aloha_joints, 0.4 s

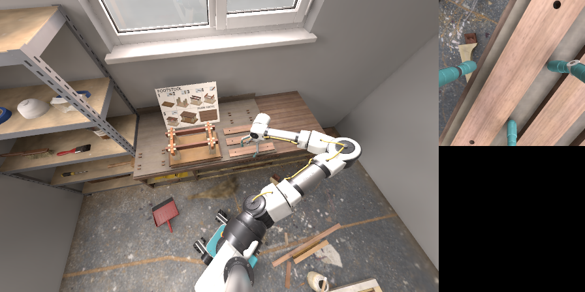R joints 57 120 -66 127 98 -69 49, 289 -595 31, 0 0 -100, 78 -63 0, 115, tips 0 -64 200, 55 32 199, -55 32 199. Torso joints 243. Base. Head -50 60. Camera 138 -62 949, 32 -38 -87, -77 -64 0
[0.993, 2.099, -1.145, 2.220, 1.718, -1.197, 0.850, 0.66, 0.000, -0.064, 0.200, 0.055, 0.032, 0.199, -0.055, 0.032, 0.199, 0.243, 0.000, 0.000, 0.000, -0.872, 1.047]

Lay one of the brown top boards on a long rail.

[1.010, 2.094, -1.166, 2.221, 1.704, -1.195, 0.852, 0.66, 0.000, -0.064, 0.200, 0.055, 0.032, 0.199, -0.055, 0.032, 0.200, 0.243, 0.000, 0.000, 0.000, -0.871, 1.046]
